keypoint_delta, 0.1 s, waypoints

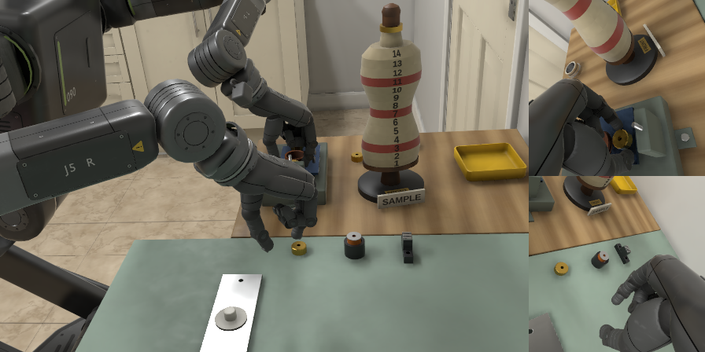R -20 415 598, 0 100 1, 88 0 47, 15, tips 15 26 124, 15 68 126, 7 43 74, -10 40 66, -21 39 60. L 4 459 878, -1 100 0, -98 0 -21, 15, tips 14 -25 124, 16 -66 126, 7 -44 69, -9 -40 61, -21 -40 54. Base. Camera 518, -5 48 88, 99 10 0

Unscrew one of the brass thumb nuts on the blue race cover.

R501500500496501499504500503t500500500i500500500m500500500r500500500l500500500 L500500500509500524492500478t501499501i500500500m500501503r499499504l500501503 B500500500
